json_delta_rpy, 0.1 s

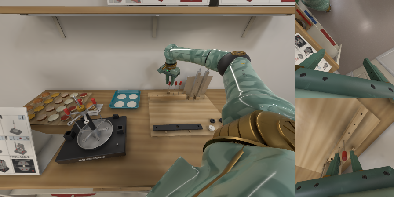R 480 -567 1069, 2 -17 -99, 99 13 0, 29. L 450 600 1246, 0 0 -100, -1 100 0, 110. Base. Head -40 40. Camera 117 -55 1428, 59 -50 -64, -65 -76 0

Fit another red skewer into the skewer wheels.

{"right": {"position": {"x": 0.3, "y": 0.3, "z": 0.5}, "grip": 0.00}}
